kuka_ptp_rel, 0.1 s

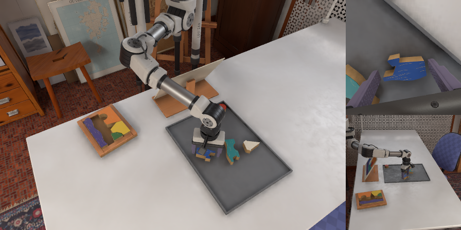R joints 57 96 -104 92 -84 76 65, 776 -113 31, 0 0 -100, -52 -85 0, 86. Torso joints 576. Base. Camera 1191 -417 852, -60 24 -77, 38 93 -1

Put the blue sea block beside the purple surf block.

GRIP(46.0)
